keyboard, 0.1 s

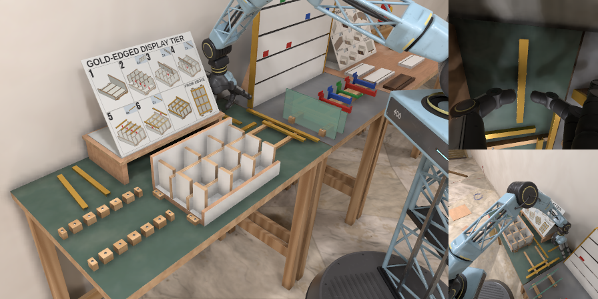R 18 741 1420, 11 99 12, 68 -16 72, 25, tips 0 -25 158, 30 125 157, 0 23 160, -30 125 157. Base. Camera 768, 2 55 84, 100 -3 0

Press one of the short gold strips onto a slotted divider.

> f5 x1
